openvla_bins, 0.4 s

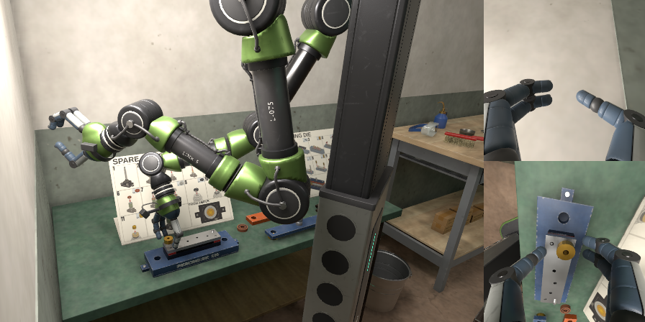R -228 242 1065, -5 93 37, -70 -30 65, 55, tips 0 -36 145, 12 36 147, -12 36 147. L -436 -61 796, -97 -16 19, -8 92 37, 32, tips 0 25 129, 12 -24 131, -12 -24 131. Base. Camera 1489, 4 -93 -37

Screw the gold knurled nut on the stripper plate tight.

122 126 128 128 128 128 112 128 128 128 128 128 128 128 128 128 128 128 128 128 128 128 65 128 128 128 128 128 128 128 128 128 128 128 128
